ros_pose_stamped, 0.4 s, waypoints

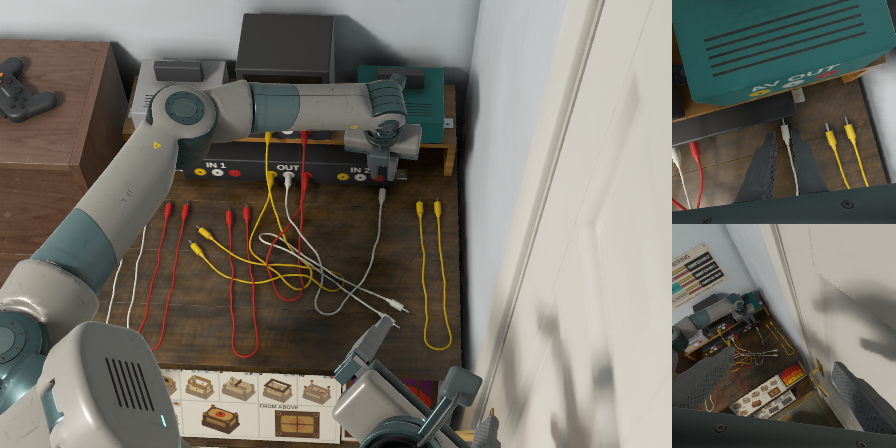R 305 -223 676, 66 30 -69, 5 -93 -36, 128. L 818 247 87, 19 12 -97, 52 -85 0, 20. Base. Camera -41 -419 1527, 41 38 -83, 66 -75 -1
right_pose: {position: {x: 0.3055, y: -0.2226, z: 0.6763}, orientation: {x: -0.918, y: 0.043, z: -0.353, w: 0.178}}
right_gripper: {position: 0.1280}
left_pose: {position: {x: 0.8181, y: 0.2470, z: 0.0866}, orientation: {x: -0.956, y: -0.270, z: -0.108, w: 0.032}}
left_gripper: {position: 0.0201}
base: {forward: 0.0000, left: 0.0000, turn_left: 0.000}

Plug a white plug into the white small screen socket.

right_pose: {position: {x: 0.3047, y: -0.2229, z: 0.6764}, orientation: {x: -0.918, y: 0.043, z: -0.353, w: 0.178}}
left_pose: {position: {x: 0.8173, y: 0.2460, z: 0.0156}, orientation: {x: -0.949, y: -0.288, z: -0.125, w: 0.037}}
